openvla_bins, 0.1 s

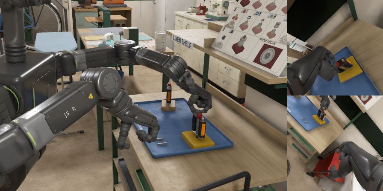R -13 132 814, -1 93 36, 87 -17 47, 32, tips 16 15 109, 15 80 110, 6 43 74, -10 40 66, -22 39 59. L 220 75 1228, 1 93 36, -96 10 -25, 0, tips 17 -40 104, 20 -51 105, 6 -44 68, -10 -40 60, -21 -40 54. Base. Camera 638, 1 -93 -36

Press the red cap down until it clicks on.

128 128 128 128 128 128 85 128 128 128 128 128 128 128 128 128 128 128 128 128 128 128 128 130 129 128 128 128 0 128 128 128 128 128 128 128 128 128 128 127 127 128 127 127 128 128 128
